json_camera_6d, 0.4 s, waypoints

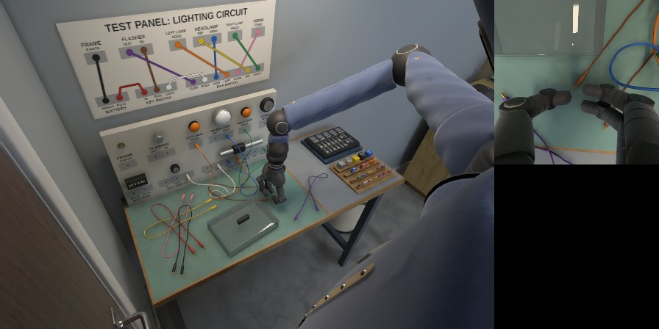R 100 134 1174, -3 73 68, -54 -59 61, 14, tips 0 -19 159, 15 18 160, -15 18 160. Base. Camera 912, 3 -74 -68
{"arm": {"position": [0.100, 0.134, 1.174], "rotation": [-0.843, 0.346, -0.411, -0.536, -0.587, 0.607], "gripper": 0.014, "thumb": [0.000, -0.019, 0.159], "index": [0.015, 0.018, 0.160], "middle": [-0.015, 0.018, 0.160]}, "base": [0.000, 0.000, 0.000]}

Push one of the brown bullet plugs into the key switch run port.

{"arm": {"position": [0.102, 0.138, 1.177], "rotation": [-0.843, 0.346, -0.411, -0.536, -0.587, 0.607], "gripper": 0.015, "thumb": [0.000, -0.020, 0.159], "index": [0.015, 0.018, 0.160], "middle": [-0.015, 0.018, 0.160]}, "base": [0.000, 0.000, 0.000]}
